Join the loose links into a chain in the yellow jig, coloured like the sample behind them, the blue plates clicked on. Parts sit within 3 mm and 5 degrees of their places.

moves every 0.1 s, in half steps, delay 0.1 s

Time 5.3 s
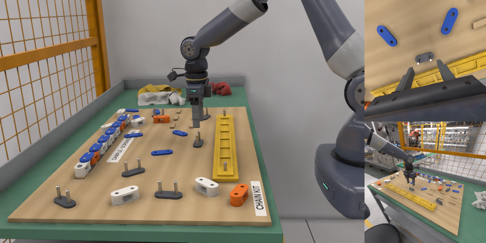C517 R507587526500600500520500598059e565475493

R500514498
R498532498
R498546498
R498550498
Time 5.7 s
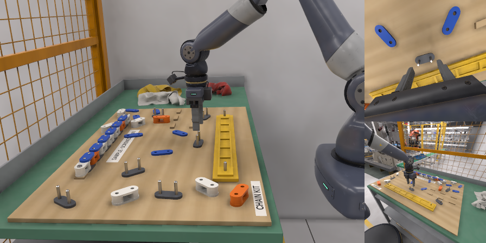C517 R506592526501600500520500598059e562478495

R500544500
R500534500
R502518500
hold
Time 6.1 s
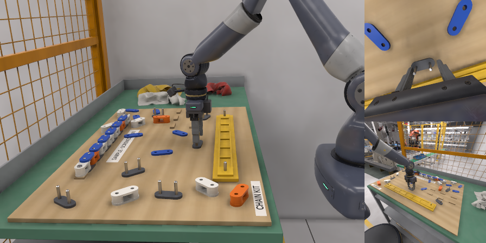C517 R506600526501600500520500598060e558481497

hold
R502500500502502500460
R502498500502502500460
R502498500500500500460
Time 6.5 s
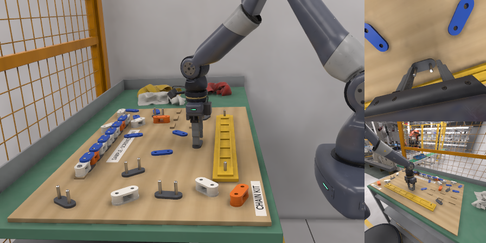C517 R506601526500600500521500598053e558481497

R502498500500498502460
R502500500500500502490
R502498500500500500490
R500498500500500500490
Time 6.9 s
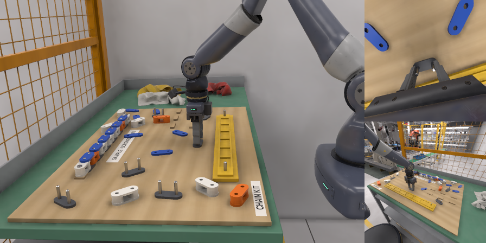C517 R506601526500600500520500598045e558481497

hold
hold
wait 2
R502482500
R504464501
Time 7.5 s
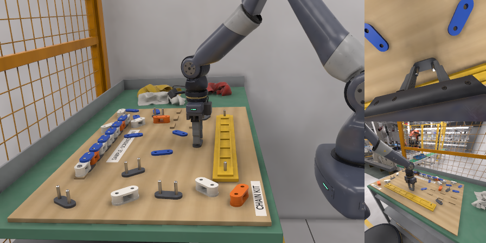C517 R506600526500600500520500598045e558481497

R513450505500498500500
R529446509
R555460520500494500500
R576480530500490500500
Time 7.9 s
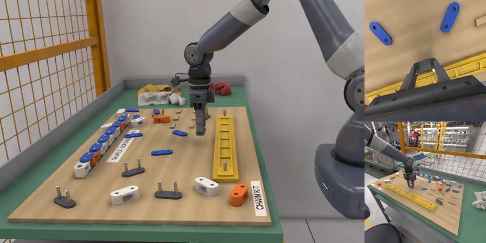C517 R510590528499600500519500598045e564476494

R579496533500490500500
R570502529500492498500
R551510522500494498500
R532514514
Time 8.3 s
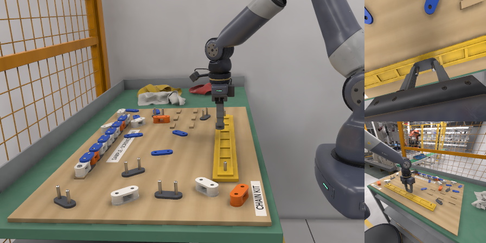C517 R526589534500600500512500599045e574472496

R515510505
hold
hold
R500500500
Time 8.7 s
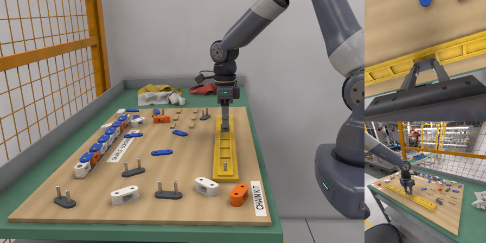C517 R529591535500600500511500599045e575472497

hold
hold
R500514500
R500528500500502500500
R500522500
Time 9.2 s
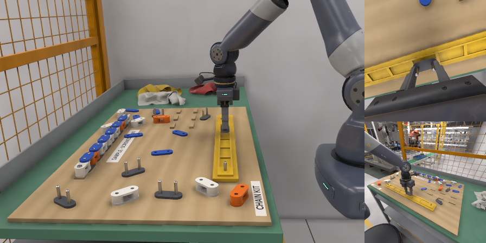C517 R529594535500600500512500599045e574472497

R500506498500502500500
hold
hold
R502500500
R502502500500502500500
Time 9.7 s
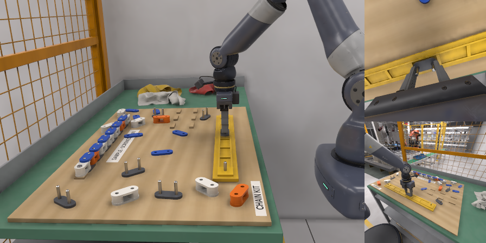C517 R529596535500600500513500599045e572473499

R502504500
R500504500
hold
R500502498
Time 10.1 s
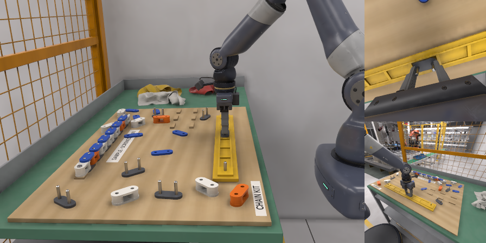C517 R529596535500600500514500599045e572474499

R502504498
R502506500
hold
hold
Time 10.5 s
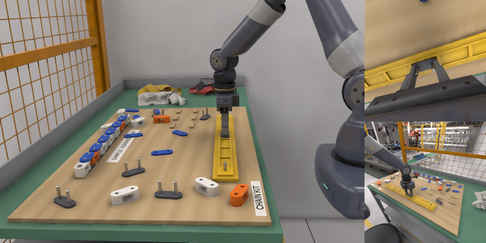C517 R529598535500600500514500599045e571474499

hold
R500500498500500500515
hold
hold
R502498500
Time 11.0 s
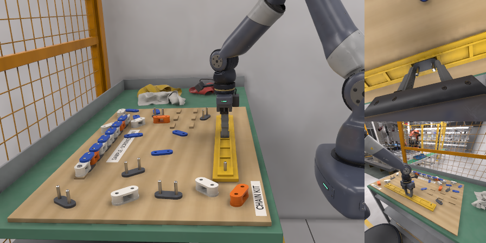C517 R529598535500600500514500599056e571474500

hold
hold
hold
R500470500
R499442494500498500500
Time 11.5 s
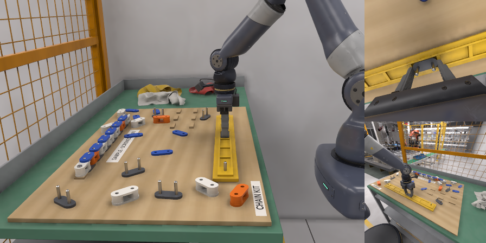C517 R529597535500600500514500599060e571474500

R489442472500488500500
R475462447500474500500
R467480427500466500500
R465492416500462500500
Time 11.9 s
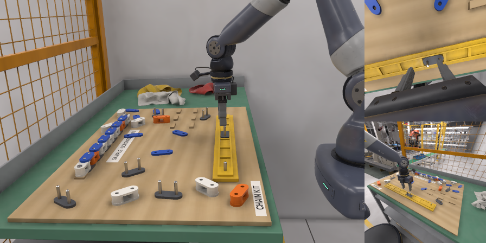C517 R525587527500600500501500600060e575470493

R461498413500460500500
R461500415500462500500
R463500416498462500500
R463500414498460500500
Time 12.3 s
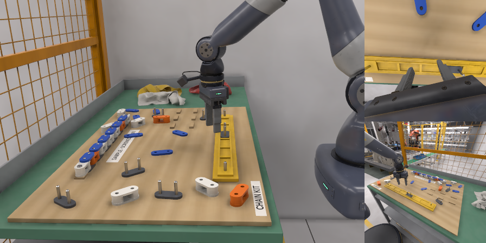C517 R516586509500600501472500596060e573469484

R461500415500460502500
R461498415500462502500
R463498414498462500500
R463500414498460500500
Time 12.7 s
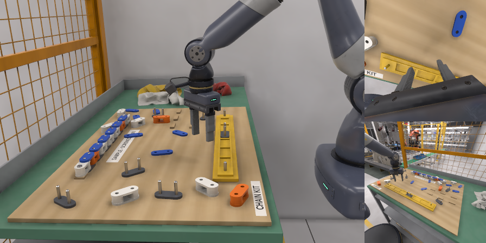C517 R508586490500600501445500584060e569469477

R461500415500460502500
R463498416500462502500
R461498413498462500500
R461498415498460500500
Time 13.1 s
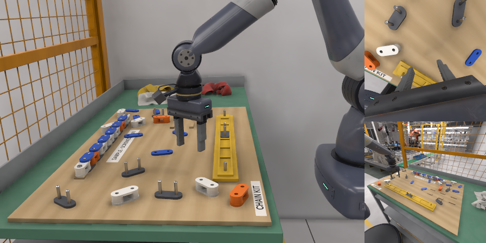C517 R499586471500600501423500564060e564471470

R462500418500460500500
R463500416500462500500
R464502418498464502500
R469506427498466502500
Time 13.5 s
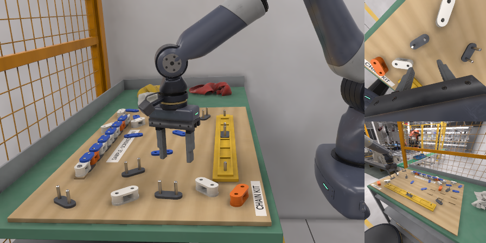C517 R491587453501600501408500539060e558475462

R477516447500474502500
R486522467500484500500
R493516484
R498504498
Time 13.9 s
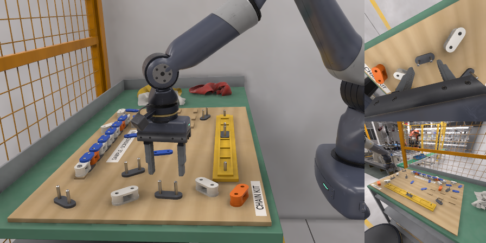C517 R486590443500600501403500523060e553480456

hold
hold
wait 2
R502498502
R501498504
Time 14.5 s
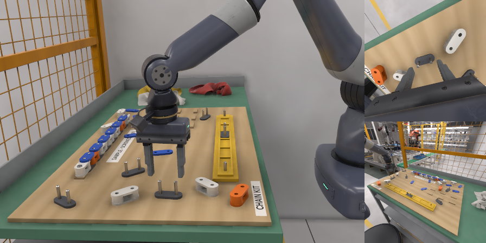C517 R486590442500600500403500523060e552480456

hold
hold
hold
R504520501
R506542499
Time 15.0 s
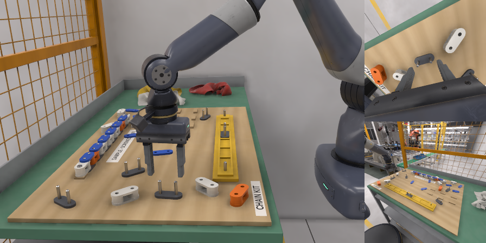C517 R486590443500600500403500523060e552480456

R506548501500498500500
R502540500
R502522502
R502506500
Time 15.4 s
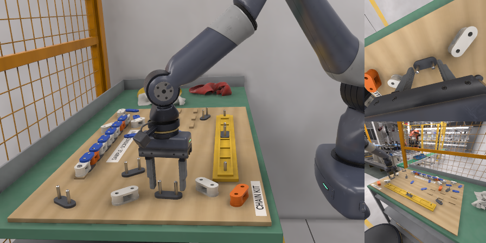C517 R486600443500600500402500522060e548484455

hold
R502498500500500500460
R502498502500500500460
R502498502500500502460
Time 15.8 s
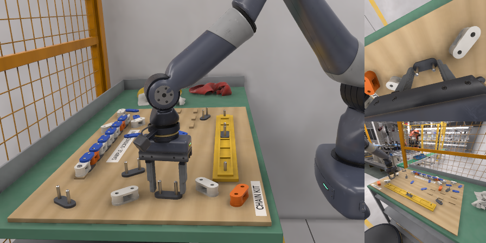C517 R486601443500600500402500522057e548484455

R502498502500500502460
R502498500500500500490
R502498500500500500490
R502498500500500500490
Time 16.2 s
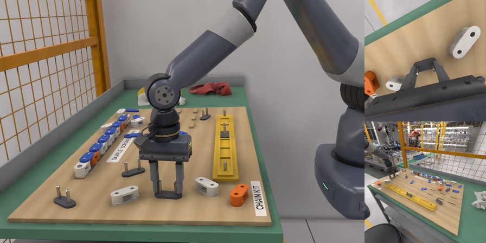C517 R486601443500600500402500522045e548484455

hold
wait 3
R502478502
R502456502
R507436505500506500500
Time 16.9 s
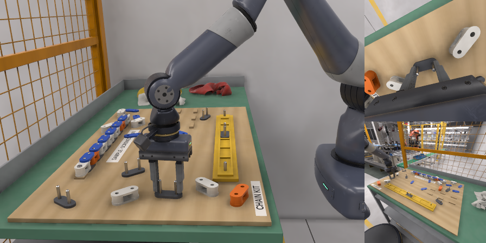C517 R486599443500600500402500522045e549483455

R512430510500512500500
R520448522498522500500
R529474530498532500500
R535492533500536500500
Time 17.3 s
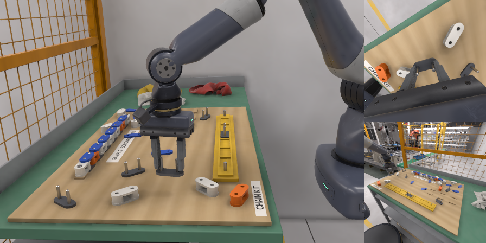C517 R488586445500600500405500531045e556477458

R535498533500538500500
R534498535500538500500
R534498535500538500500
R534498535500538500500
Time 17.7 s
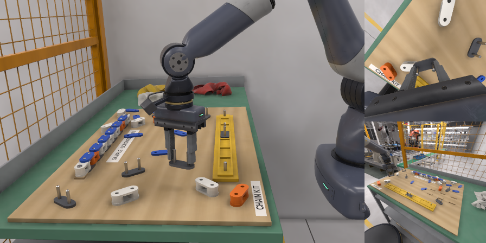C517 R496586452500600500417500556045e561473461

R535500533500538498500
R535500533500538498500
R534498535500538500500
R535498533500536500500
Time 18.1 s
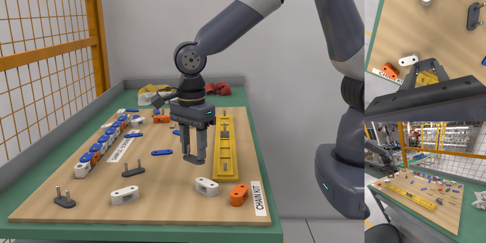C517 R503586459500600500437500578045e566470464

R535500533500536500500
R535500533500538500500
R535498533500538500500
R534498535500538500500
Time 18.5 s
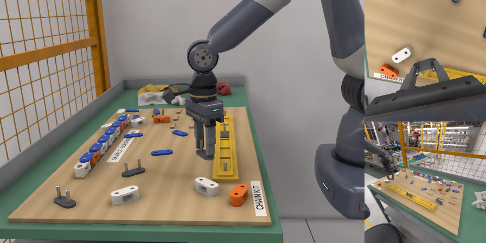C517 R510586466500600500461500592045e571468467

R534500535502538500500
R535500533500536498500
R533502532500536500500
R531514530500534500500
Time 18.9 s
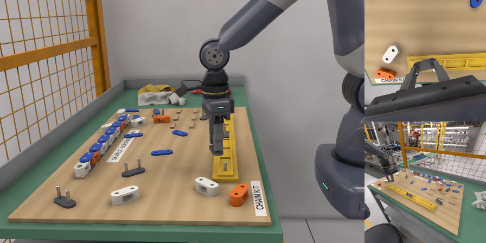C517 R518586474500600500492500600045e577465470

R528526525500530500500
R517536517500518500500
R506538509500508500500
R502524502
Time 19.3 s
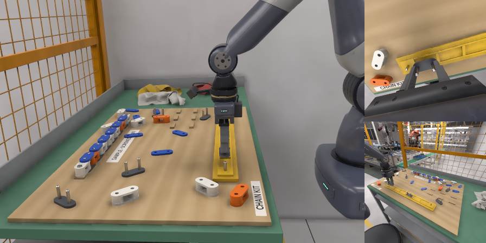C517 R523592479500600500511500599045e574467472

R502506500
hold
hold
R500500500
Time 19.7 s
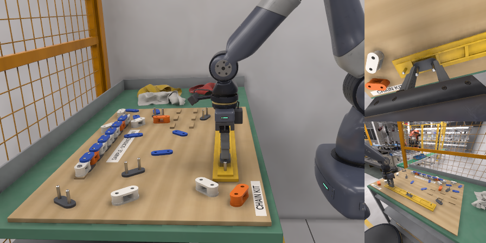C517 R523594479500600500511500599045e573467472

hold
R500502500
R500508498
R500512498
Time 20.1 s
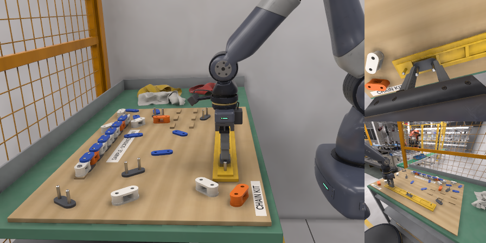C517 R523594479500600500511500599045e573467472

R502508500
R502504500
hold
R502506500
R502508500
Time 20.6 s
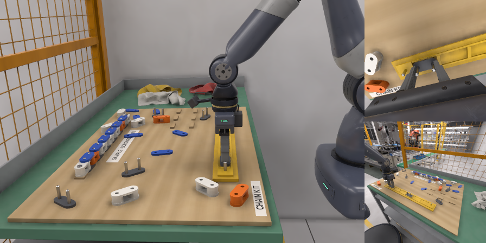C517 R523596479500600500511500599045e572468472

R502510500
hold
hold
hold
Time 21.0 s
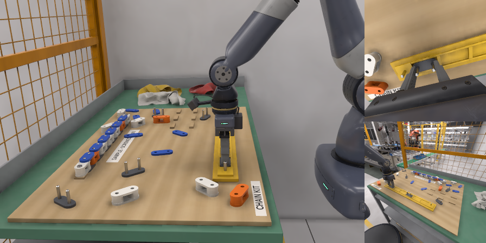C517 R523597479500600500511500599045e570468472

hold
R500500500
hold
hold
R500500500500500500515
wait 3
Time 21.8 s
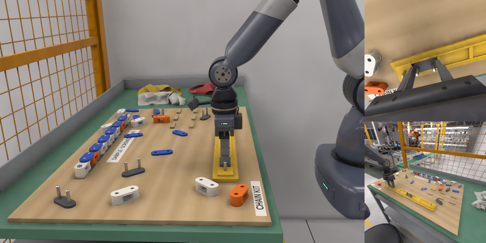C517 R523597478501600500511500599058e570468472

hold
hold
R502470500
R498444498
R474444489499492504500
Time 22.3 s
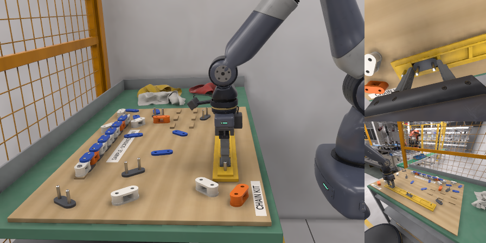C517 R523595478501600500511500599060e572467472

R441460477499482506500
R416478468501476508500
R405490462500472510500
R399496461500470510500
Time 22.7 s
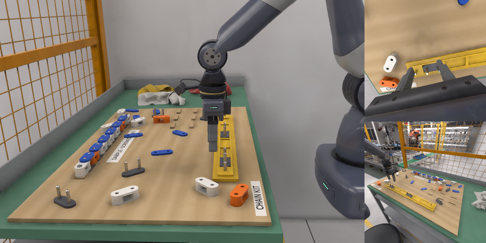C517 R509586473495600500497500600060e571468469

R399498461498470512500
R397500461498470512500
R399498461498470512500
R402498459496470511500
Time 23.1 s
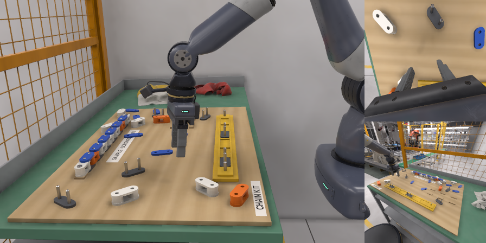C517 R489586465489599498477500597060e561473467

R400498459496470511500
R400498459496472511500
R402498459494472511500
R402498459494470511500
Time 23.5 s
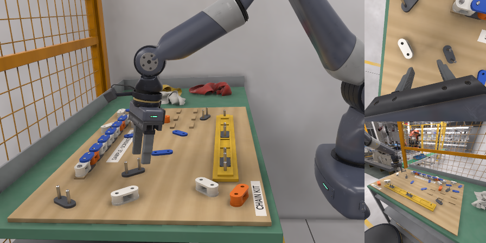C517 R467586456483598492456500590060e549482465

R402498459494470509500
R400496457492470509500
R402498459492470511500
R409502463492472509500
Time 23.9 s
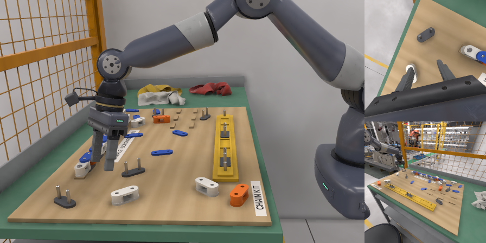C517 R445586447480596483437501578060e536497463

R421508467493476507500
R443516477495484507500
R468522488497490506500
R487512494
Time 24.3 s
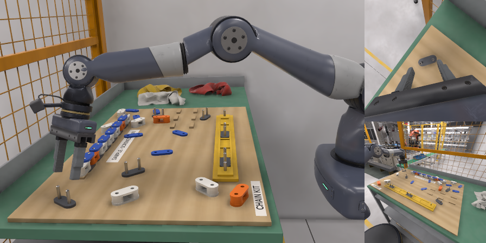C517 R428588440479594475425501566060e524518461

R496504499
hold
hold
hold
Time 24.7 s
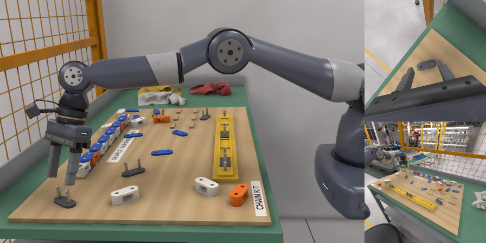C517 R426590439478594474423500564060e523523461

hold
hold
R502496502
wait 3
R502510498
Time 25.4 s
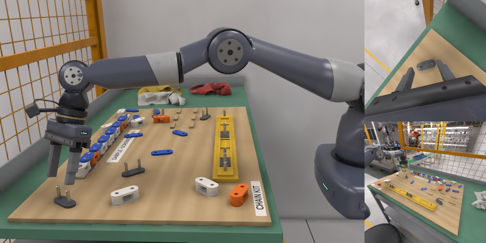C517 R426590439478594474423500564060e523522461

R503524496
R503536496
R502538498
R502534498
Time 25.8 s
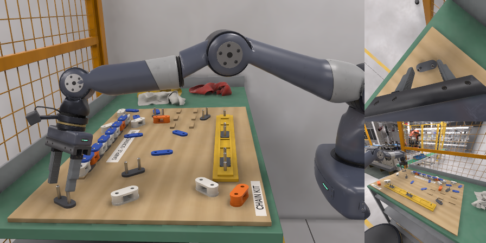C517 R426595439478594474423500564060e522524461

R502526500
R502512500
hold
hold
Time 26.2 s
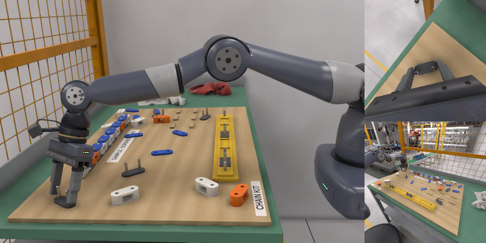C517 R426601438478594474423500564060e522527461

R502498502500500500460
R502498502500500500460
R502498502500500500460
R502498500500500500460
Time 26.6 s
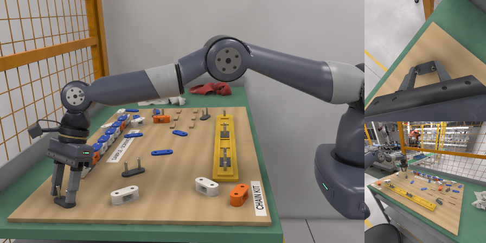C517 R426601438478594474423500564046e522527461

R504498501500500500490
R504498501500500500490
R502498502500500500490
hold
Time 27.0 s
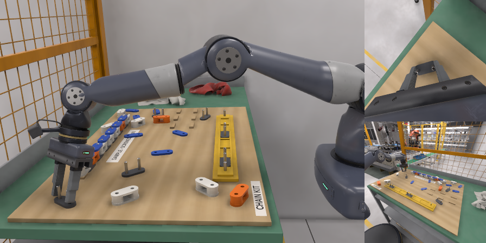C517 R426601438478594474423500564045e522527461

hold
hold
hold
R504478501
R504454501
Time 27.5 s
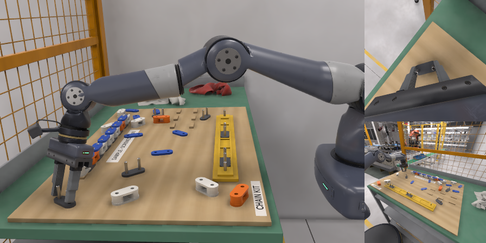C517 R426600439479594474423500564045e522526461

R506430503
R511422508500502500500
R532438526500508502500
R555464543500516500500
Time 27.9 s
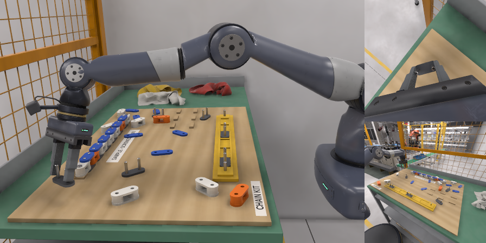C517 R428587440478594474424500565045e524520461

R573480556500520500500
R584492564500522500500
R589498569500524498500
R591498572500526498500
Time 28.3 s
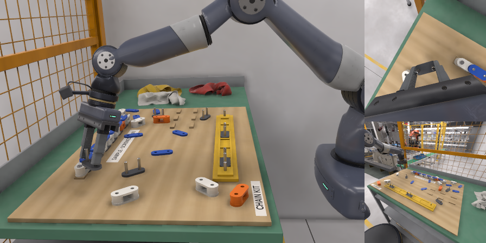C517 R443583452473594478435500576045e536497466

R589500569500524498500
R589500569500524498500
R589500569500524498500
R587500569500524500500
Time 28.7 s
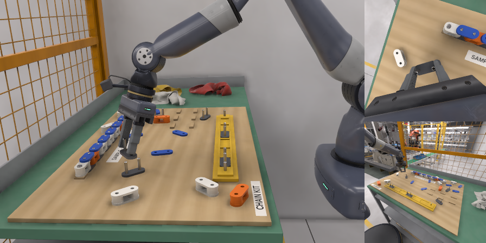C517 R462583467470594483451500587045e549482471

R589500569500526500500
R589498569500526498500
R589498567500524498500
R589500569500524500500
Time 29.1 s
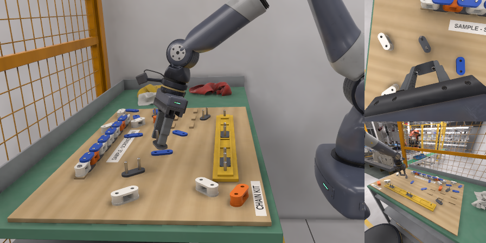C517 R484583484467594490470500596045e565471477

R587500569500524500500
R587500569500524498500
R589500569500526498500
R589500569500526498500
